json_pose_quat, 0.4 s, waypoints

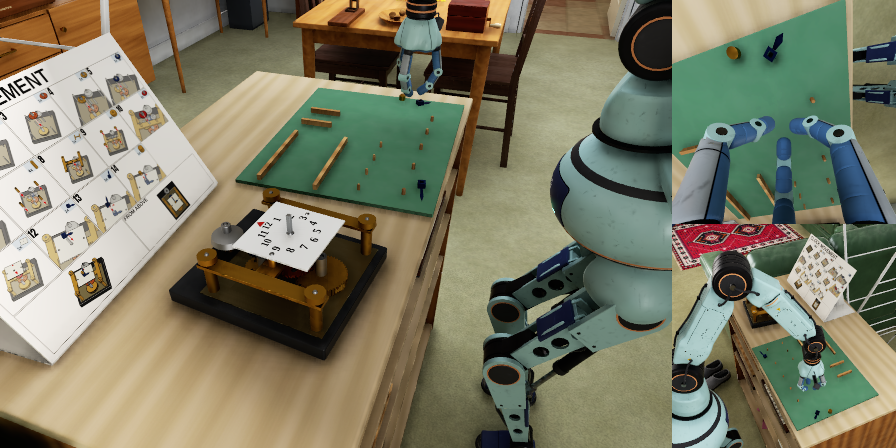R 380 -115 80, 1 1 -100, -68 73 0, 19, tips 0 -21 146, 14 8 145, -15 8 145. Base. Camera 219 912 500, 25 -75 -61, -95 -31 -1
{"arm": {"position": [0.380, -0.115, 0.080], "rotation": [0.006, -0.367, 0.930, 0.003], "gripper": 0.019, "thumb": [0.000, -0.021, 0.146], "index": [0.014, 0.008, 0.145], "middle": [-0.015, 0.008, 0.145]}, "base": [0.000, 0.000, 0.000]}

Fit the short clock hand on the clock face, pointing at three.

{"arm": {"position": [0.373, -0.197, 0.058], "rotation": [0.001, -0.338, 0.941, 0.001], "gripper": 0.024, "thumb": [0.000, -0.020, 0.147], "index": [0.017, 0.010, 0.146], "middle": [-0.018, 0.010, 0.147]}}
